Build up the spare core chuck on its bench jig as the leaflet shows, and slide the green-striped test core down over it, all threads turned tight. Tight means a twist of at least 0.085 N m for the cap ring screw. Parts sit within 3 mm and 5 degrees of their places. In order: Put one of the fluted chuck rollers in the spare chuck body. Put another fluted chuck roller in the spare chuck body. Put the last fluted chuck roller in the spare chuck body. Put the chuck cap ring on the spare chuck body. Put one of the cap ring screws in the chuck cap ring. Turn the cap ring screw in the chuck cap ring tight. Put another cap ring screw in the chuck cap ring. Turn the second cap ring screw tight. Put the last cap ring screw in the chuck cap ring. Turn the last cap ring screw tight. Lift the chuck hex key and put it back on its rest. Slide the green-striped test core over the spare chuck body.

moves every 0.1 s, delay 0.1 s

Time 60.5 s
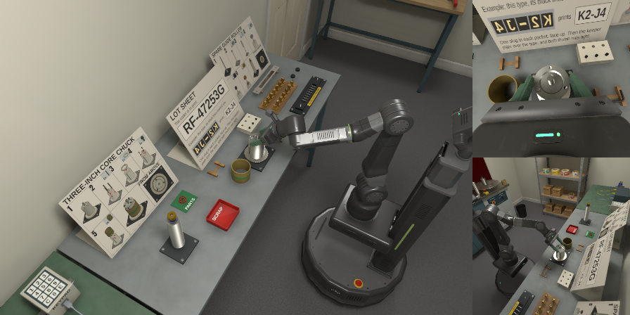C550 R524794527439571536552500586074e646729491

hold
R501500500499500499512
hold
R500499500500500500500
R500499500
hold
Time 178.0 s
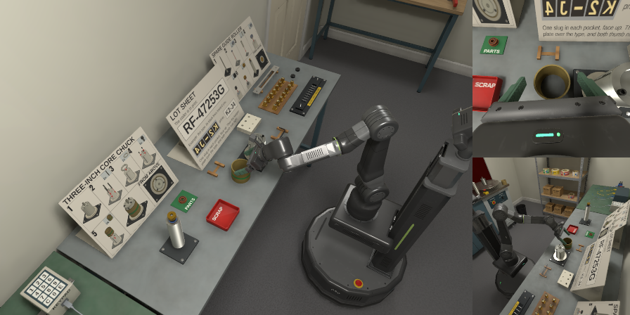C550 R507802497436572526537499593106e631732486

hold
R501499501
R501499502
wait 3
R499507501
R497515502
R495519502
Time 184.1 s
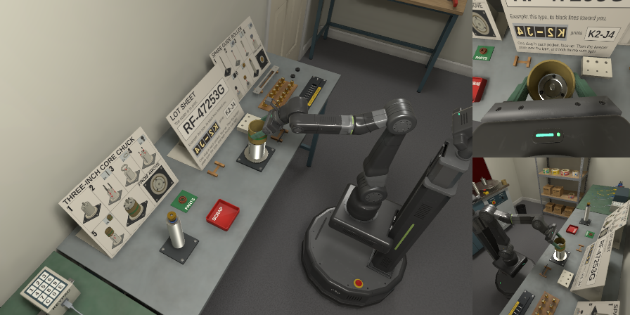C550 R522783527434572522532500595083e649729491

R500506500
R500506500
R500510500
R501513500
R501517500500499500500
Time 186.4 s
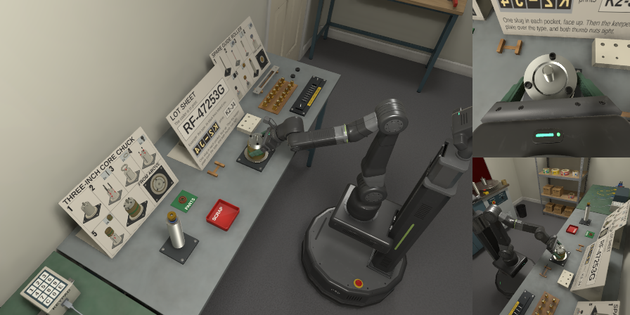C550 R523806526434572522531500595100e645729491

R521473494
R523468493
R522463493
R520462494
R517464495
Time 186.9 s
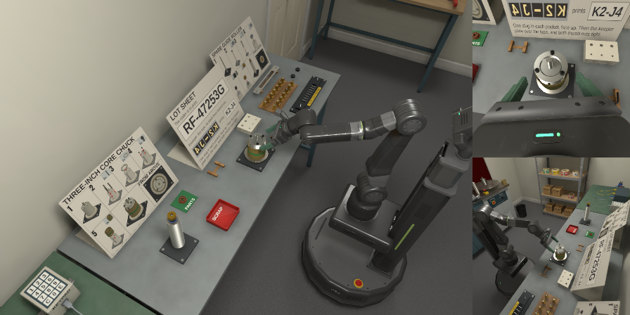C550 R535789523434572522531500595100e663729490

R513470496
R509479498
R505489499
hold
R500499500
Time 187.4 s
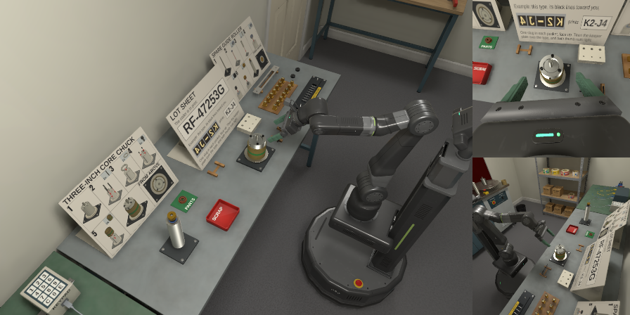C550 R540777521434572522531500595100e669730490

hold
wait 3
R499501500
hold
hold
hold
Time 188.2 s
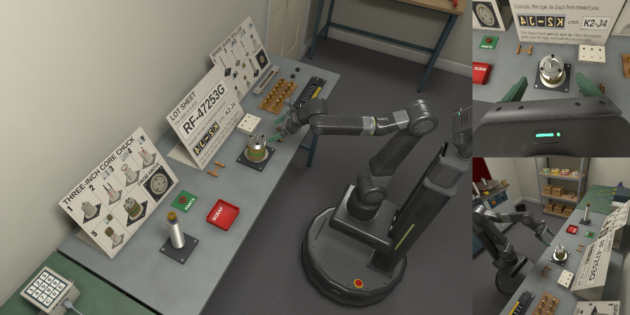C550 R540778521434572522531500595100e668730490

hold
hold
hold
hold
hold
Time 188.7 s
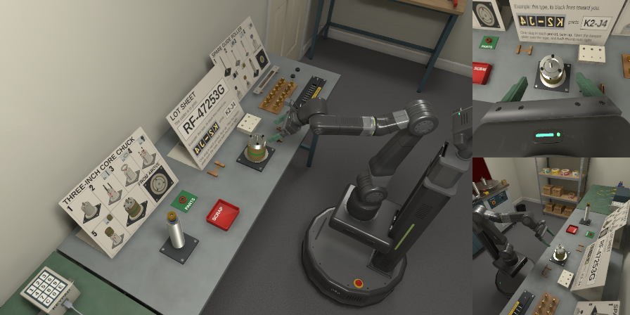C550 R540778521434572522531500595100e668730490

hold
hold
hold
hold
hold
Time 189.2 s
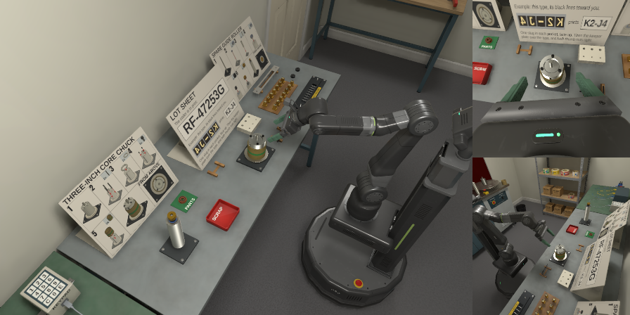C550 R540778521434572522531500595100e668730490

done
